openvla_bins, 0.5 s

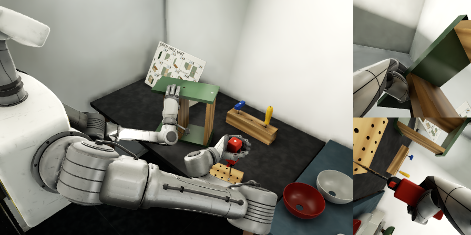R 274 129 1077, 99 12 6, 3 -65 76, 0, tips 18 42 128, 24 55 131, 6 49 130, -11 56 129. L -2 -124 1322, 11 -65 75, 2 76 66, 10, tips 18 -45 132, 28 -71 137, 7 -71 138, -11 -72 132. Base. Camera 1736, 0 -79 -61

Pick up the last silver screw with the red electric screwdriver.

128 131 131 128 129 127 0 128 128 128 128 128 128 128 128 128 128 128 128 128 128 128 128 128 128 0 128 128 128 128 128 128 128 128 128 128 128 128 128 128 128
